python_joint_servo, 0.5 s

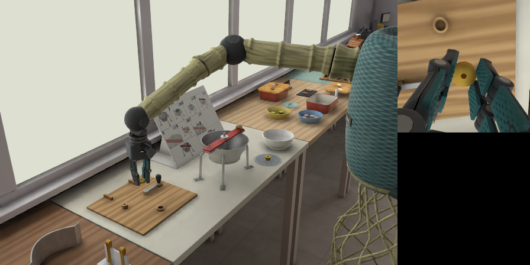R joints 97 15 60 67 -72 -67 -75, 914 -19 150, 1 0 -100, 85 53 1, 25. Torso joints 812. Base. Camera 590 1313 916, 7 -91 -40, -100 -7 -2
arm.servo_j([1.694, 0.255, 1.052, 1.172, -1.263, -1.171, -1.308])
arm.gripper.move(0.025)
torso.move(0.812)
base.move(0.000, 0.000, 0.000)

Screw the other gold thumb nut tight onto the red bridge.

arm.servo_j([1.761, 0.393, 1.065, 1.392, -1.310, -1.189, -1.597])
arm.gripper.move(0.014)
